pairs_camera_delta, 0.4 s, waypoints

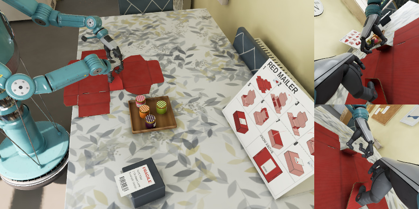R -196 -142 1237, 13 54 83, 50 -76 42, 28, tips 18 17 106, 16 77 108, 6 44 74. L -217 -228 1319, 19 79 59, -75 -27 60, 29, tips 17 -16 107, 16 -77 108, 6 -44 75. Base. Camera 831, -1 -70 -71

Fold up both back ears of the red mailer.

R: position x=-1 y=+11 z=+30 rotation rx=+5.2 ry=+5.1 rz=+0.2 grip=+1 thumb thumb_x=-2 thumb_y=-2 thumb_z=+0 index index_x=+0 index_y=+0 index_z=+0 middle middle_x=+0 middle_y=+0 middle_z=+0 | L: position x=+4 y=+30 z=+13 rotation rx=-3.8 ry=+0.8 rz=-6.3 grip=+1 thumb thumb_x=-1 thumb_y=+1 thumb_z=+0 index index_x=+0 index_y=-1 index_z=+0 middle middle_x=+0 middle_y=+0 middle_z=+0 | base forward=+0 left=+0 turn_left=+0.0
